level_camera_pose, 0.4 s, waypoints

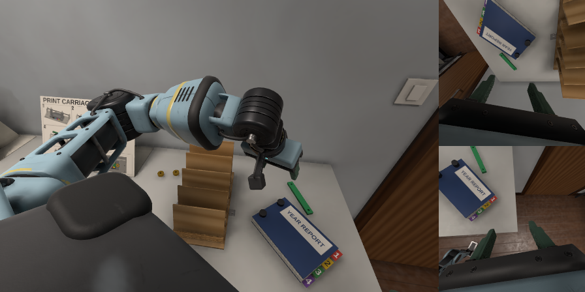R 362 432 113, 21 87 45, 97 -23 0, 70. L 143 345 348, 39 87 32, -77 12 62, 70. Base. Head 40 38. Camera 619, 0 62 78, 100 0 0
R590608278521587545597477500070 L536586337539587532423512562070 B500500500 E500500

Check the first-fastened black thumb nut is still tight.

done
